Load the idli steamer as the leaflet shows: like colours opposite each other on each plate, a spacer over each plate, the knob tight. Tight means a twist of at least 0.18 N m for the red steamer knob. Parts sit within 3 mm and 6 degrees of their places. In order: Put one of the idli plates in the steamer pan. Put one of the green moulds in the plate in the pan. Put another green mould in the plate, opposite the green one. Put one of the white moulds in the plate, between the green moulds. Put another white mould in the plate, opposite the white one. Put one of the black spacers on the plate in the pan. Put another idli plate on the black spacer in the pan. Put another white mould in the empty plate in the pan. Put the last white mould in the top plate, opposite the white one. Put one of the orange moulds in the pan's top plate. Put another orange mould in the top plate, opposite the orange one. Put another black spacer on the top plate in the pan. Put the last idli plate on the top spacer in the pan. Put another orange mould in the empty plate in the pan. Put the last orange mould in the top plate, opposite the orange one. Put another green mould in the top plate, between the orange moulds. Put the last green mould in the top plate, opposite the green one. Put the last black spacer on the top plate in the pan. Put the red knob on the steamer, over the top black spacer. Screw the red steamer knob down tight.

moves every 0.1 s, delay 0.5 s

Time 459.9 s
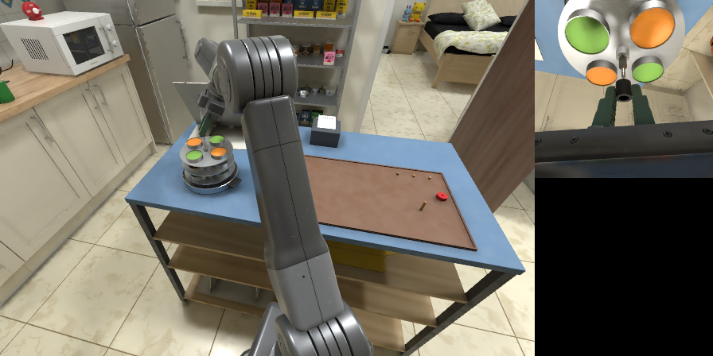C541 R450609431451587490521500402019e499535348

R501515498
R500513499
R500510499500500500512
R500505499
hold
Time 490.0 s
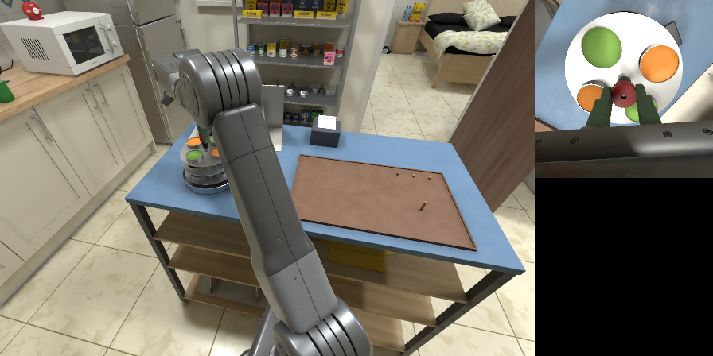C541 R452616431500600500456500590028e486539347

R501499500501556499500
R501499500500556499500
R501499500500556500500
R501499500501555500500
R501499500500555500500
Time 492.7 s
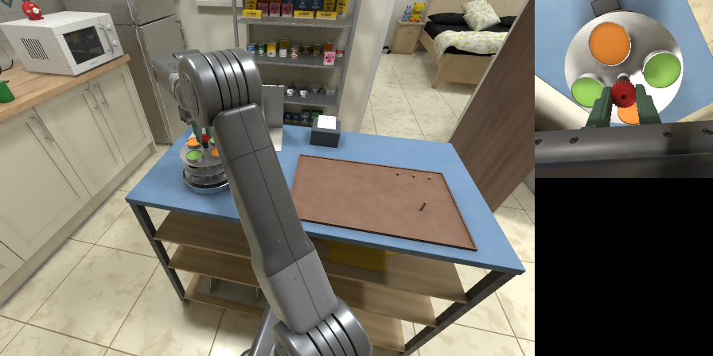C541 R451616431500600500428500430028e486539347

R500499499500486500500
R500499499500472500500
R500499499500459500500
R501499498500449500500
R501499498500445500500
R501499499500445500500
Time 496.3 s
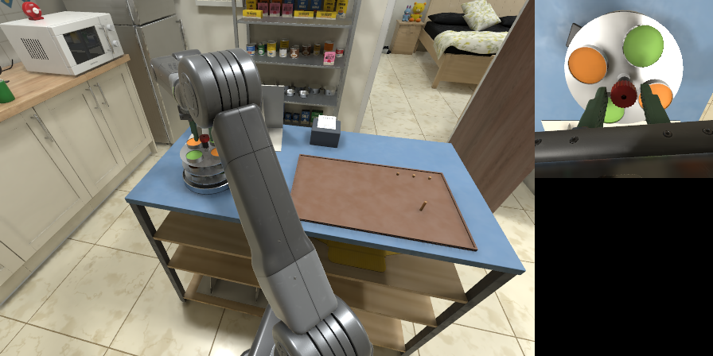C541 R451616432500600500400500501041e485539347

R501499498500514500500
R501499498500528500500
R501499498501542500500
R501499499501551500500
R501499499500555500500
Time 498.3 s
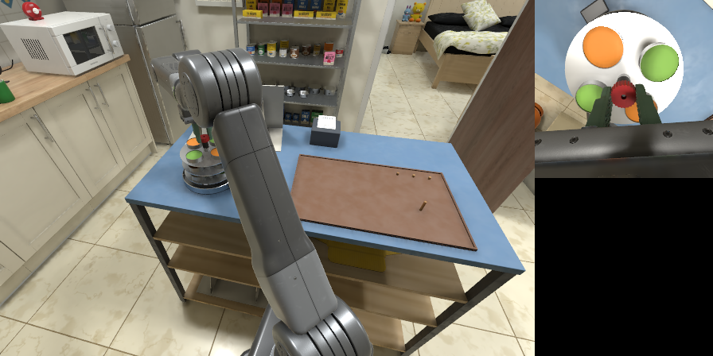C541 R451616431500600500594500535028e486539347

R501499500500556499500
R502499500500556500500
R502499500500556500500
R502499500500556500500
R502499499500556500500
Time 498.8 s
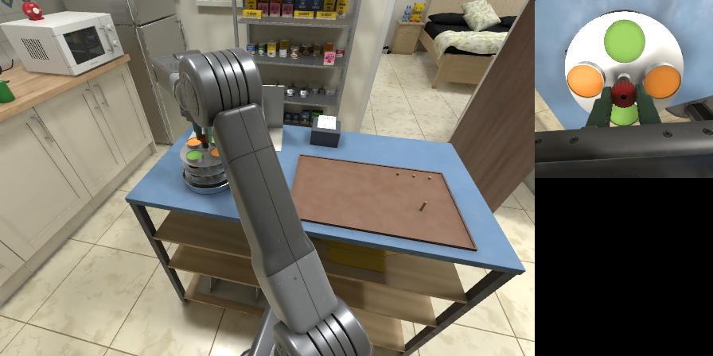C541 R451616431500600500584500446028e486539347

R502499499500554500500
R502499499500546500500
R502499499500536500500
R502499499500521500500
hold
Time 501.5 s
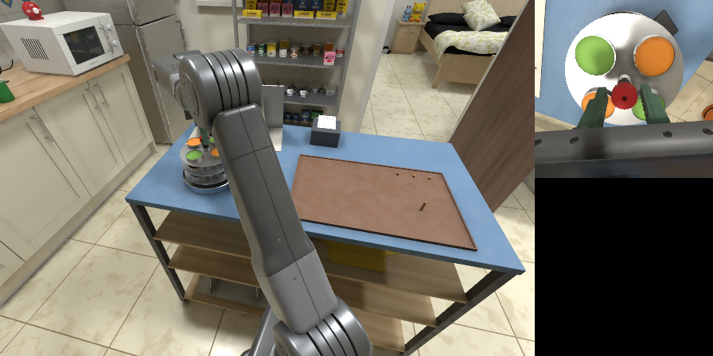C541 R452616432500600500541500409041e486539347

R501499499500448500500
R501499499500449500500
R500499499500449500500
R500499498500448500500
R500499498500448500500
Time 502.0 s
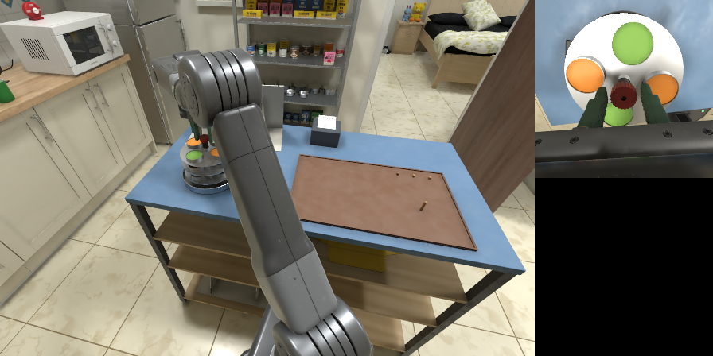C541 R451616431500600500598500482041e485539347

R501498499500449500500
R501499499500449500500
R501499499500448500500
R500499499500448500500
R500499499500449500500
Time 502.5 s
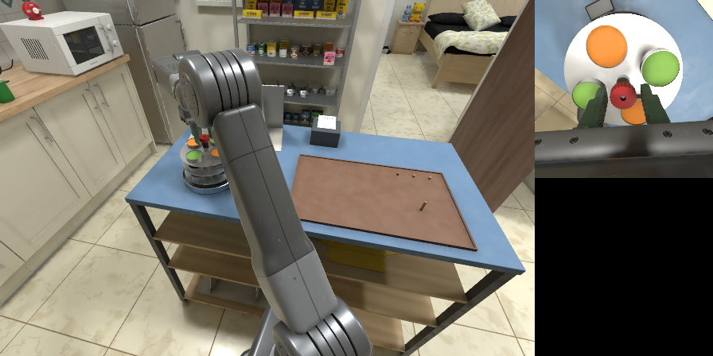C541 R451616431500600500571500571041e485539347

R501499499500453500500
R501499499500461500500
R501499499500474500500
R500499498500488501500
hold
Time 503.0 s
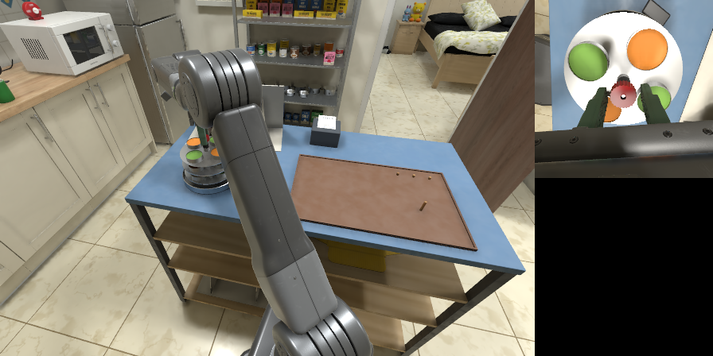C541 R451616432500600500482500598041e485539347

R501499499501500500500
R501499499501501500482
hold
R501499499500500500500
R501499499
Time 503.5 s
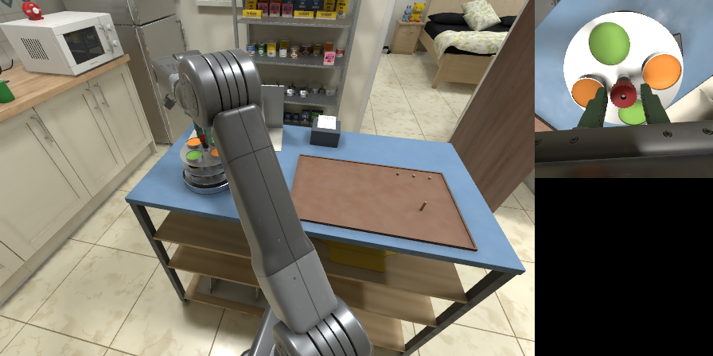C541 R451616431500600500430500571041e485539347

hold
hold
R501499499500508500500
R501499499500521500500
R501499499500535500500
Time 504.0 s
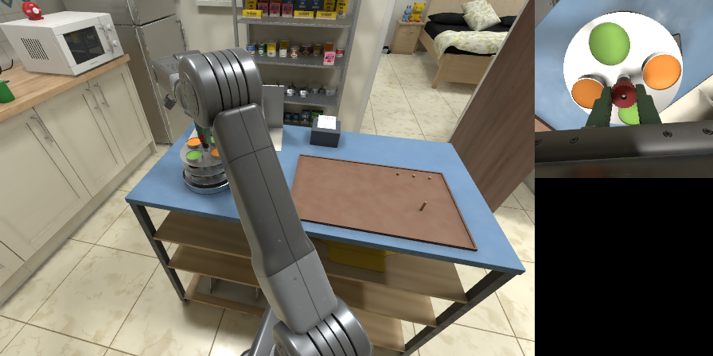C541 R451616432500600500430500571028e486539347

R501499499500547500500
R501499499500553500500
R500499499500555500500
R500499499500555500500
R500499499500556500500
R501499499500556500500
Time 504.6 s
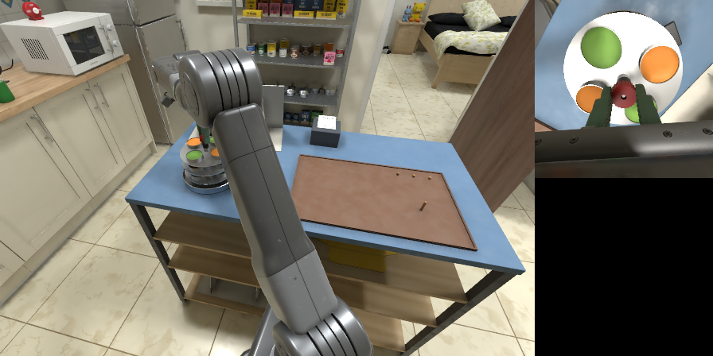C541 R452616431500600500462500592028e486539347

R501499500500556500500
R501499500500555500500
R501499500500555500500
R501499500500556500500
R501499500501556500500
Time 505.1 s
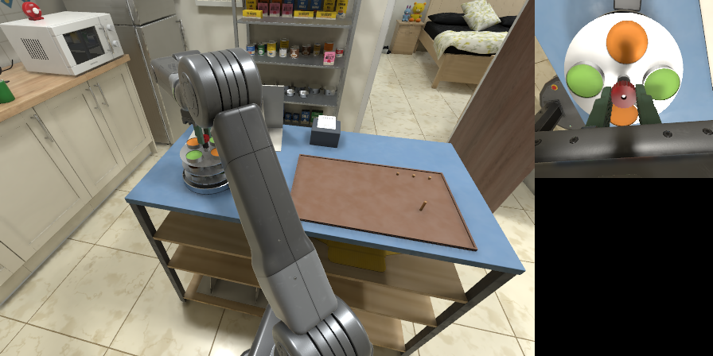C541 R451616431500600500560500580028e485539347

R501499500501551500500
R501499500501542500500
R501499500501535500500
R501499500501531500500
R501499500501530500500
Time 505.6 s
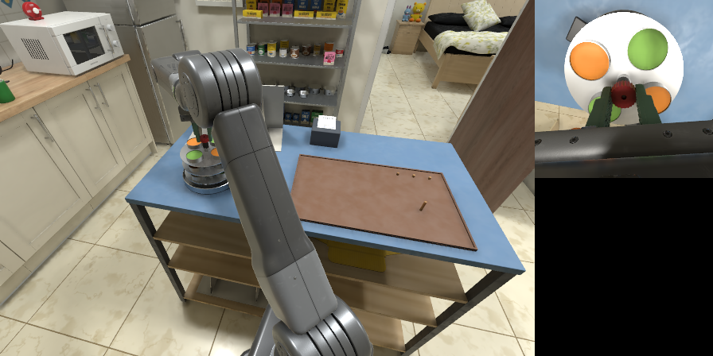C541 R451616431500600500599500489028e485539347

R501499500500530500500
R501499500500530500500
R502499500500530500500
R502499500500524500500
hold
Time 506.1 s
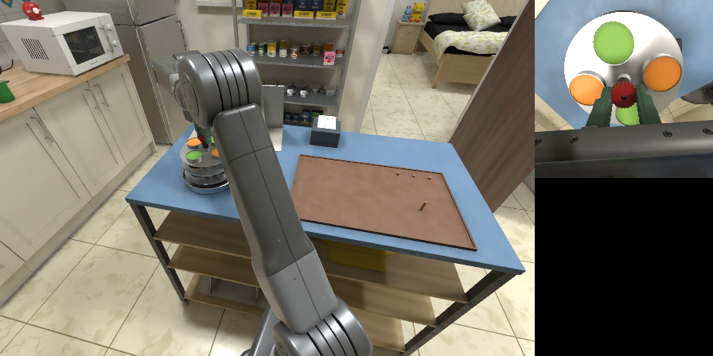C541 R451616431500600500572500431028e485539347

R501499499500504500500
hold
hold
R502499499500501500522
hold
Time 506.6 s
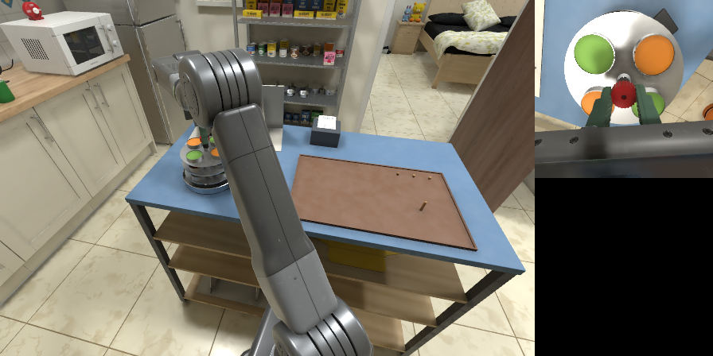C541 R451616431500600500529500404028e486539347

hold
R501499499
hold
hold
R501493499
R501483499
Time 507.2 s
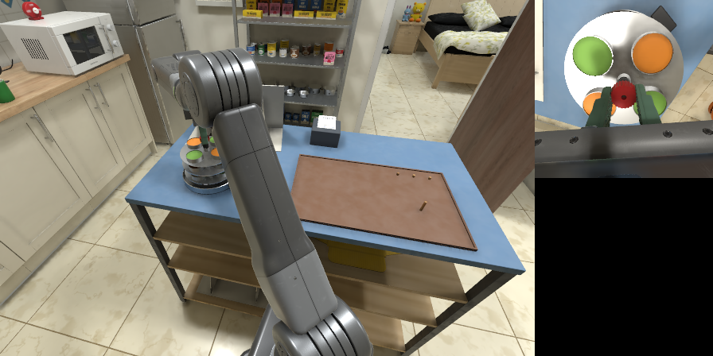C541 R452616431500600500526500403034e486539347

R502471495
R506460487
R511456478
R515460469
R516471468
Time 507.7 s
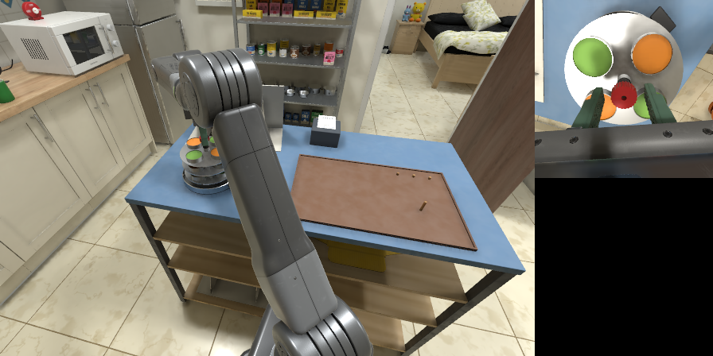C541 R452615431500600500525500403050e486539346

R513481474
R508490483
R504496492
hold
hold
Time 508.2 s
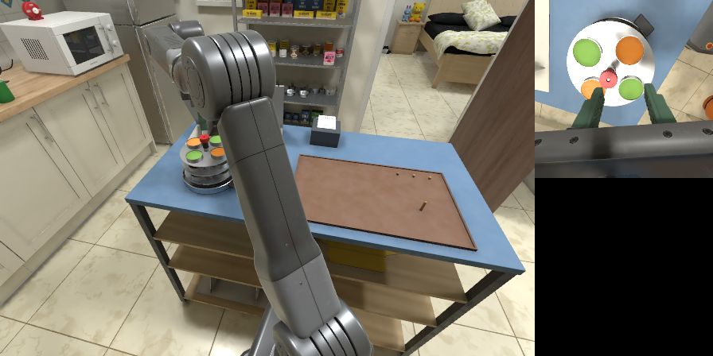C541 R456595421499600500525500403050e493528334

hold
hold
hold
hold
hold
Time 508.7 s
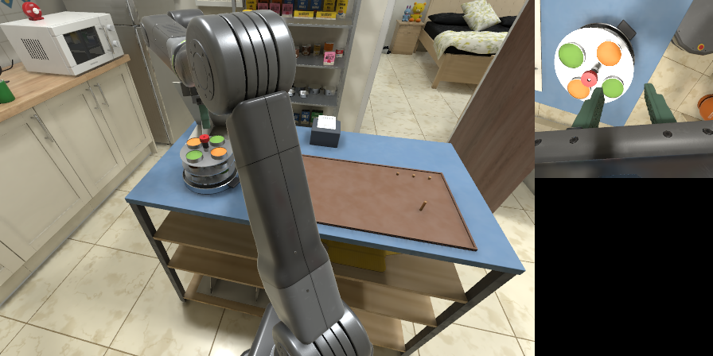C541 R459591416500600500525500403050e495525330

hold
hold
hold
hold
hold
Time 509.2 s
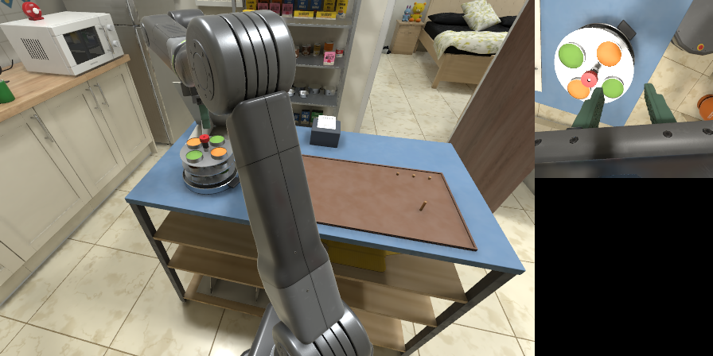C541 R459591416500600500525500403050e495525331

hold
hold
hold
hold
hold
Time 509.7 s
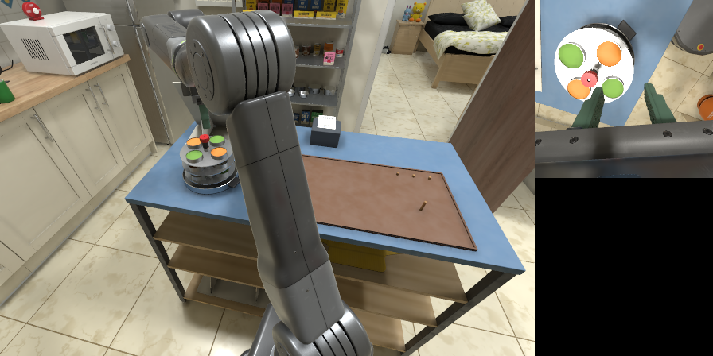C541 R459591416500600500525500403050e495525331

done
